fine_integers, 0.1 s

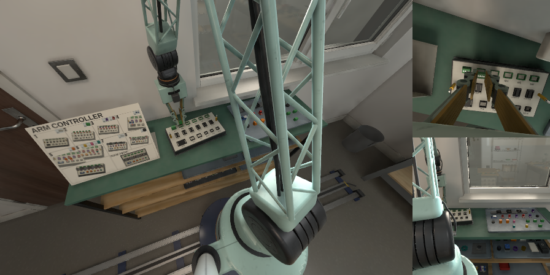R 604 164 917, -1 -2 -100, 15 -99 2, 21. Base. Camera 49 188 1495, 55 -18 -82, -31 -95 0
60404,16419,91705,31140,2289,-169,2062,0,0,0

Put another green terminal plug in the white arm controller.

60360,16405,90574,31291,2281,-29,1092,7,-15,1
